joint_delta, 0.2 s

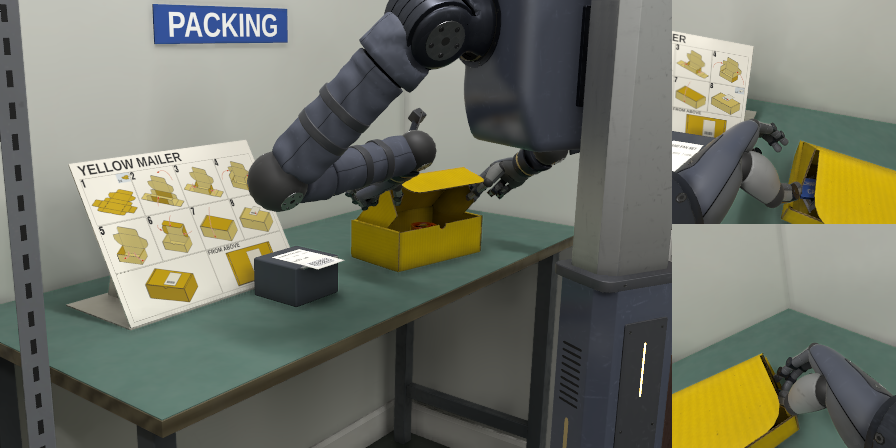R joints 62 59 -104 113 -10 -44 154, 533 -185 128, 36 61 -71, 86 -50 1, 6, tips 20 34 125, 25 59 127, 6 51 124, -10 41 59, -22 40 54. L joints 28 37 -71 125 -17 -86 138, 470 87 153, 52 -48 -71, -68 -73 -1, 57, tips 16 -11 124, 23 -85 125, 6 -81 125, -10 -40 65, -22 -40 57. Torso joints 759. Base. Camera -951 845 486, 88 -41 -23, -42 -91 0

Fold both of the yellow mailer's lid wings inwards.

R500501500498499505500494t497509498i498492497m500499500r500500501l500500500 L540536521548587481417499t499500500i500502500m500500500r500500501l500500502
